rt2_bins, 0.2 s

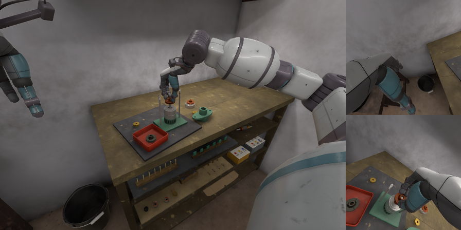R 624 -553 161, 3 0 -100, 96 -27 3, 19, tips 21 38 153, 34 78 155, 9 78 154. L 720 -108 283, 0 0 -100, -100 0 0, 119, tips 22 14 152, 30 -130 154, 6 -130 154. Camera 232 -69 449, 52 -67 -53, -79 -61 0

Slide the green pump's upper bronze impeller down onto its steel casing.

0 128 128 128 128 128 128 212 128 128 128 128 128 128 128 128 128 128 128 128 128 128 128 0 128 128 128 128 128 128 128 128 128
